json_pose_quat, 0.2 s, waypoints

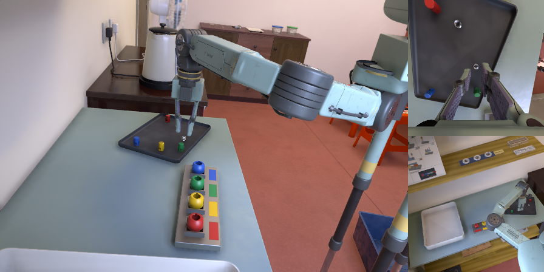R 715 -2 50, 0 0 -100, -100 -4 0, 22. Camera 579 837 440, 8 -90 -44, -98 -14 11
{"arm": {"position": [0.715, -0.002, 0.050], "rotation": [0.001, 0.722, -0.692, -0.001], "gripper": 0.022}}

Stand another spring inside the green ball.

{"arm": {"position": [0.714, 0.000, 0.034], "rotation": [-0.001, 0.723, -0.691, -0.004]}}
